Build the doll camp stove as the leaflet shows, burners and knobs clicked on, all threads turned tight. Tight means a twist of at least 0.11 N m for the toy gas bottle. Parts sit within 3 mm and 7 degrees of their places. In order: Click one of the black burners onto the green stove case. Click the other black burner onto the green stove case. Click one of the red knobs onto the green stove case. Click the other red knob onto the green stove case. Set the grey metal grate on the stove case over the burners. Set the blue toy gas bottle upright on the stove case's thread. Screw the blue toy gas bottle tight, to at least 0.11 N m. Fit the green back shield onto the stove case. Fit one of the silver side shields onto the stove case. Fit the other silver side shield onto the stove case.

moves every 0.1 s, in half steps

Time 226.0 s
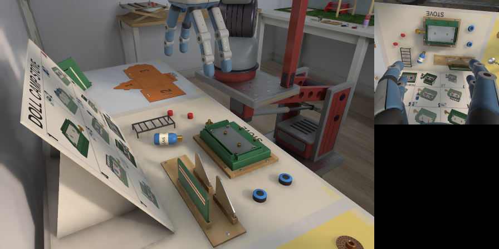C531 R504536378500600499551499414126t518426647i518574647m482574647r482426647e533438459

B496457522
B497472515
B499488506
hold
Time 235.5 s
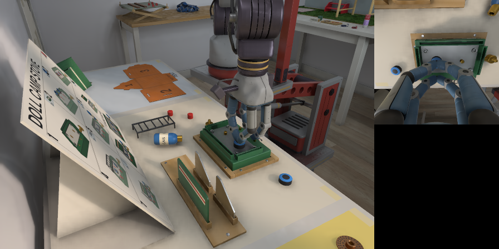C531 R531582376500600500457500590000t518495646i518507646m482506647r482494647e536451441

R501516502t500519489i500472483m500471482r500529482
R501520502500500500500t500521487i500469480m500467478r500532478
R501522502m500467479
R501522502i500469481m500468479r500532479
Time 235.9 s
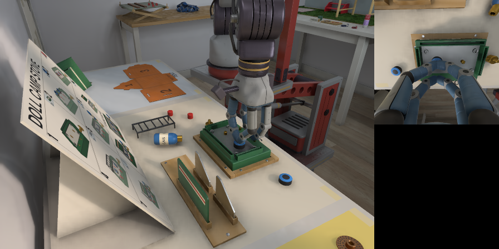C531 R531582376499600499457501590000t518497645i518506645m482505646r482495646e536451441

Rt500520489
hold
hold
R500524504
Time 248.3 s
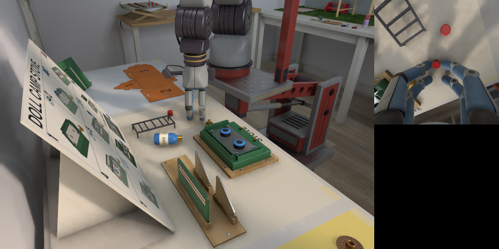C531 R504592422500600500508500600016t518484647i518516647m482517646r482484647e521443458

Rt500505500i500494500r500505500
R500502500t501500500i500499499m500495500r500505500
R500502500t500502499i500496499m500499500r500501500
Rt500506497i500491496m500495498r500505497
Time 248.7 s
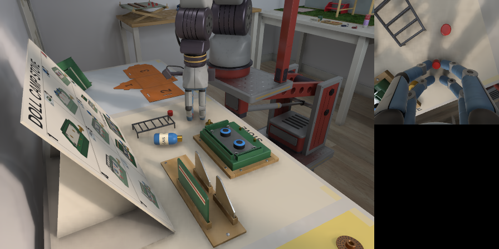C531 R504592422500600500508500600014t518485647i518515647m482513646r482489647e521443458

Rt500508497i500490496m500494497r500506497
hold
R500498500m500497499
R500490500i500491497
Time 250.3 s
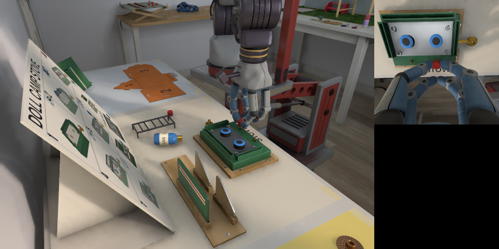C531 R535581394500600500458500591013t518486647i518514647m482508644r482494644e538444452

R498500501499500498500
hold
R500500500
hold
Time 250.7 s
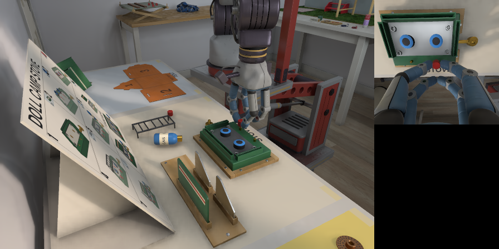C531 R535582394500600500457500591013t518486647i518514647m482508644r482494644e538444452

R498504501
R498506501
R497508499
R499508498
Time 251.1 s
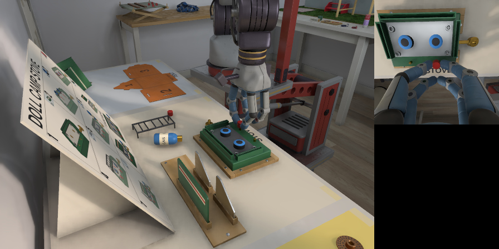C531 R535583394500600500458500591013t518486647i518514647m482508644r482494644e538445451

R500510500
R501510502
Ri501490497
Ri501490497
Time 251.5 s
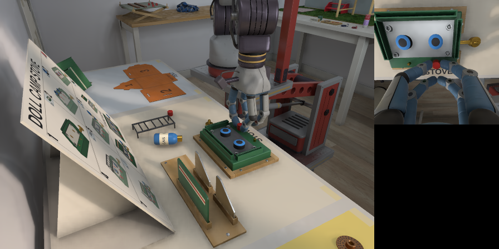C531 R535584394500600500458500591013t518486647i518514647m482508644r482494644e538445450

Ri501490497
Ri501490497
Rt500505498i501492497
Rt500502499i500497499m500499500r500501500
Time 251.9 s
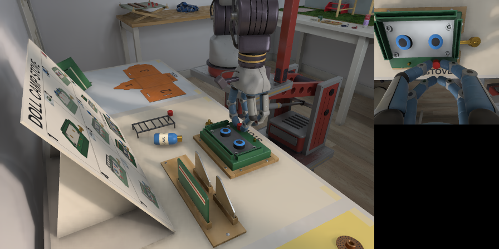C531 R535584394500600500458500591013t518486647i518514647m482508644r482493644e538445450

R500502500t500499500i500501500m500501500r500499500
hold
Rt500499500i500501500m500501500r500499500
Rt500499500m500502500r500498500
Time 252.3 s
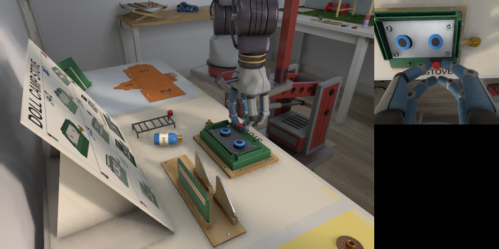C531 R535585394500600500458500591016t518484647i518516648m482509644r482493644e538446450

Rt500497500i500503500m500503500r500497500
R499494498t500497500m500504500r500496500
R499488498m500505501r500494501
R500482500t500500499i500501499m500505501r500493501
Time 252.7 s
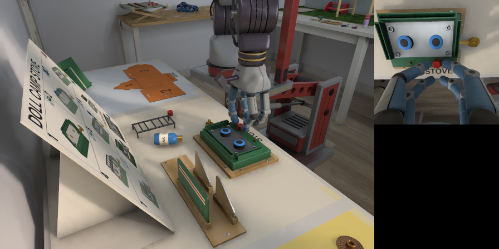C531 R535583394500600500458500591022t518481647i518519648m482513645r482488645e538445451

R501480502t500502500i500496499m500503502r500497502
R500484500t500505500i500493499m500499502r500501502
R500490500
Rt500505500i500494500m500496500r500504500
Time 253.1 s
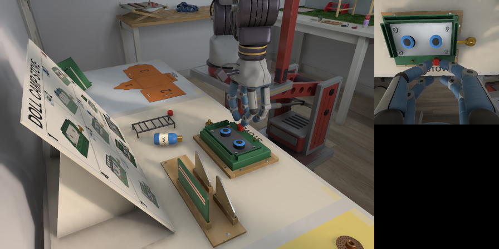C531 R535580394500600500458500591011t518486647i518513647m482514647r482487647e538444453

Rt500505500i500495500m500494500r500506500
Rt500505500i500495500m500494500
Rt500505500i500495500m500495500r500505500
Rt500505500i500495500m500494500r500505500
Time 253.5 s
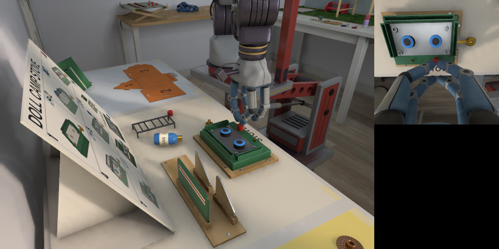C531 R535580394500600500458500591000t518492647i518507647m482508647r482492647e538444453

R500504500i500498500m500498500r500502500
R500510500t500506497i500491496m500490496r500509496
R500512500t500514493i500480489m500479489r500521489
R500510500t500510495i500485493m500485493r500515493
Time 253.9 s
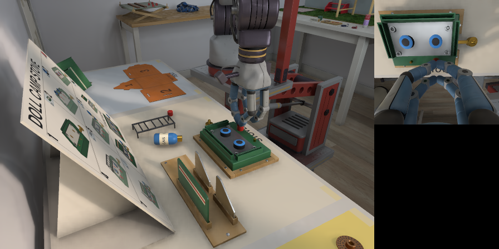C531 R535582394500600500458500591000t518494646i518505646m482505647r482494647e538444452

R500510500t500506498i500490496m500490496r500510496
R500514500t500507497i500489496m500489495r500511495
R500518500i500488495m500488494r500513494
R500520500t500508496i500486494m500486493r500514493
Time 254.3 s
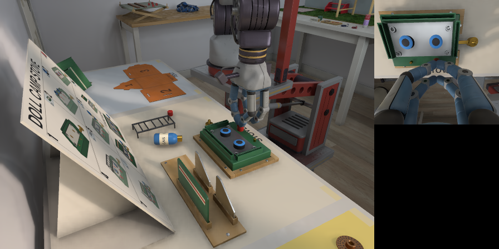C531 R535582394500600499458501591000t518495646i518505646m482506647r482494647e538444452

Rt500509496i500485494m500485493r500515493
R500520500t500510496i500484493m500484492r500517492
Rt500511495i500483492m500483491r500518491
Rt500512495i500481491m500481490r500519490
Ri500480491m500480490r500520490
R501514502t500513494i500479490m500479488r500521488
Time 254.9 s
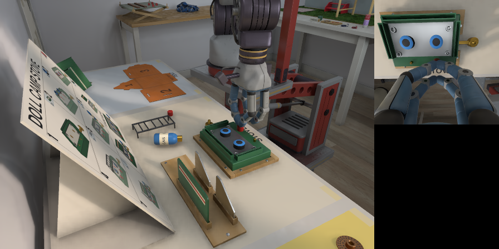C531 R535582394499600499458501591000t518495645i518505645m482505647r482495647e538445452

R501506502m500478488r500522488
R501496502t500508495i500485492m500484491r500516491
R499486503t500496499i500500498m500500497r500500497
R480484517502498499500t500487501i500513501m500513500r500487500
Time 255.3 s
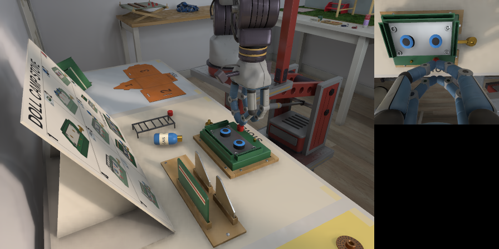C531 R535581394500600500458500591000t518493645i518505645m482506646r482494646e538444453

R454490537500494500500t500486501i500516501m500515500r500485500
R432498555500492500500
R420500564500492500500
R414500569500492500500
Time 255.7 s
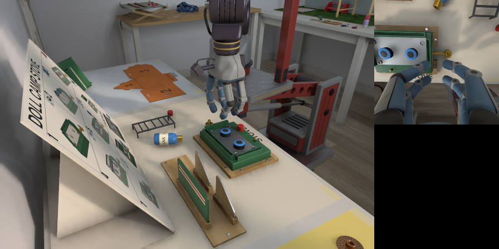C531 R522580404500600500453500588024t518480646i518520646m482520646r482480646e533441459

R414500569500490500500
R414500569500490500500
R414500569501490502500
R416500568501492502500
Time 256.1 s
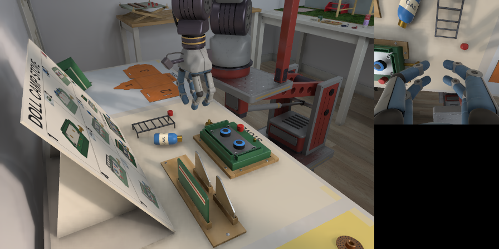C531 R502580420500600499447501585026t518479646i518521646m482521646r482480646e525439467

R417504565503492501500
R431512554503492501500
R452520538501492502500
R475518522
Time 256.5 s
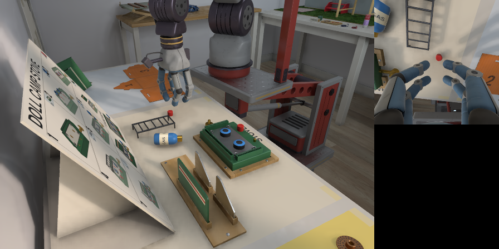C531 R489583430500600500442500582026t518479646i518521646m482521646r482480646e519439470

hold
hold
hold
R499520498
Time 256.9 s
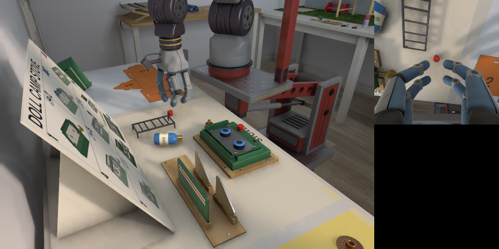C531 R488583431500600500442500582026t518479646i518521646m482521646r482480646e518440470

R500540500t500501500i500499500m500499500r500501500
R498546501t500505500i500495500m500496500r500504500
R501536502
R500522500t500505500i500495500m500496500r500504500
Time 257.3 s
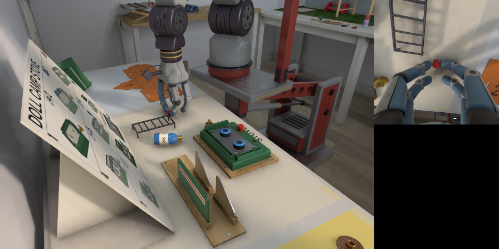C531 R488592431500600500442500582017t518484646i518517646m482518646r482483646e513443463

Rt500505500i500495500m500496500r500504500
Rt500505500i500495500m500496500r500504500
Rt500499500i500501500m500496500r500504500
Ri500500499m500496500r500504500
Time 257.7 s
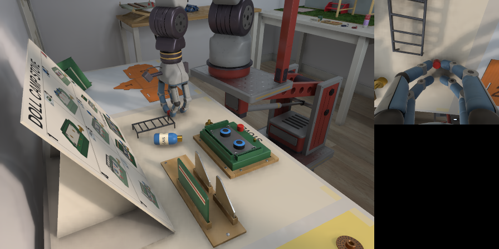C531 R488592431500600500442500582015t518485647i518516647m482513646r482487646e512444463

Rt500503499i500497499m500499500r500501500
Rt500507498i500491497m500496498r500504498
Rt500508498i500490497m500495498r500505498
R500498500i500490497
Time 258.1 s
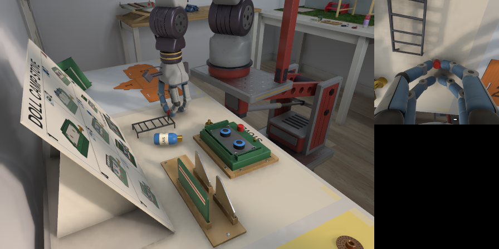C531 R488592431500600500442500582013t518487647i518515647m482509645r482491645e512444462

R500488500
R503476496
R515456486500502500500
R533440467500504500500
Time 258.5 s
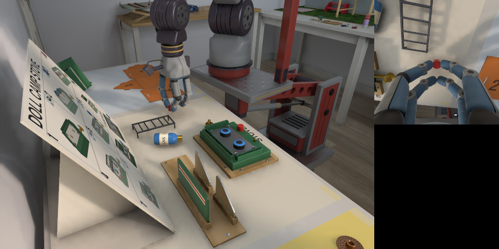C531 R490585429500600500443500582013t518486647i518515647m482508644r482493644e516441466

R556442447500506500500
R572458429500508500500
R583480421502508499500
R586492418500508500500
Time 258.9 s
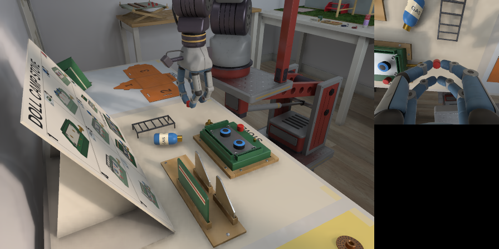C531 R506578414499600501447499585013t518486647i518515647m482508644r482493644e526439467

R585500416499508498500
R586500418499508498500
R588502417499508498500
R588502417499508498500
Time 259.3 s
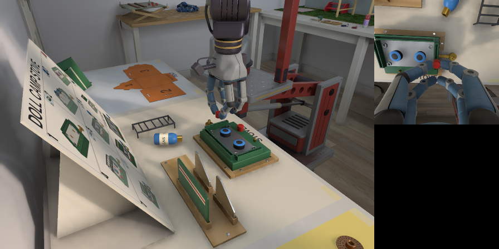C531 R524578397500600500452500588013t518486647i518515647m482508644r482493644e533442458

R585502416499508498500
R580504420499508498500
R565514439
R544524459500504500500
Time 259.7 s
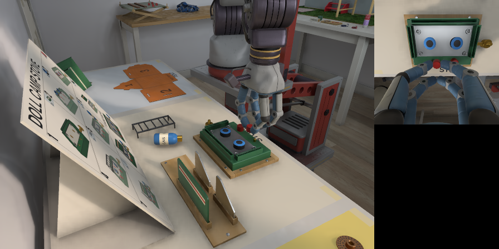C531 R540580382500600501456499590013t518486647i518515647m482508644r482493644e540447447

R521518480
R507508492
hold
hold
hold
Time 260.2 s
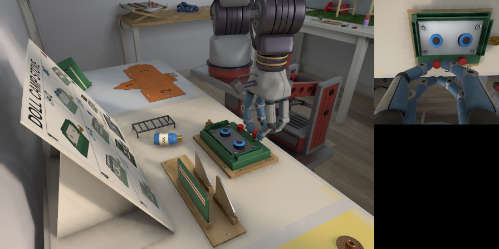C531 R542581381500600501457499590013t518486647i518515647m482508644r482493644e541449444

hold
R500502500
R499506498
R499510498
R500510500
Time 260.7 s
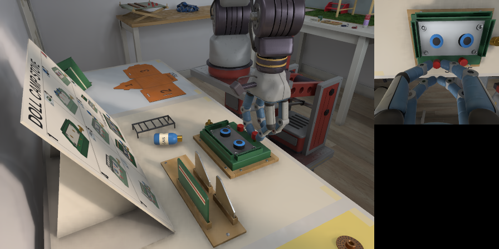C531 R541582380500600501457500590013t518486647i518515647m482508644r482493644e541449443

R501508502
R500508500
hold
hold
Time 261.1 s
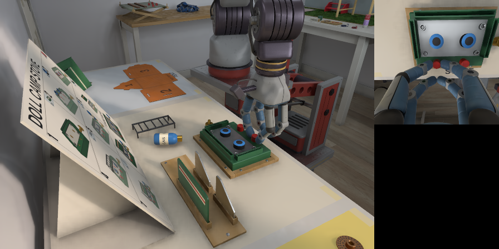C531 R541584380500600501457499590013t518486647i518515647m482508644r482493644e541450442

hold
R500502500t500503499i500495499
R500502500497500499500t500499500i500499500
Ri500501500m500501500r500499500
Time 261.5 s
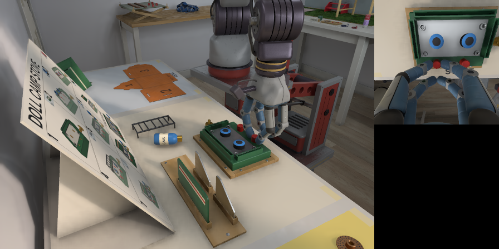C531 R541584380500600500457500590013t518486647i518515647m482508644r482493644e541450442

R498500501500500500500t500499500
Rt500499500i500501500m500502500r500498500
R500500500i500501500m500502500r500498500
R502494499t500496499i500504499m500504500r500496500
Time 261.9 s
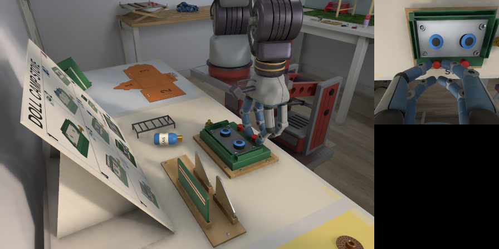C531 R541584381500600500457500590016t518484647i518517647m482509644r482491644e541450442

R500488500m500504500r500496500
R500482500t500498499i500502499m500506501r500494501
R498480501t500503500i500498500m500503502r500497502
R500484500t500504500i500496500m500499502r500500502
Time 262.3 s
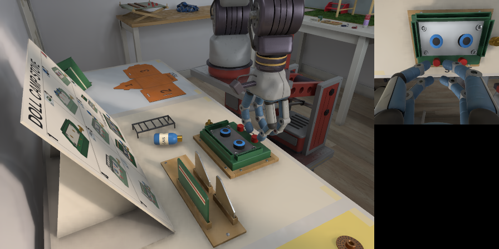C531 R541581381500600500457500590022t518482646i518519646m482514645r482486645e541449444

Rt500504500m500498501
Rt500504500i500496500m500496500r500504500
R501500502t500504500i500496500m500495500r500505500
Rt500504500i500496500
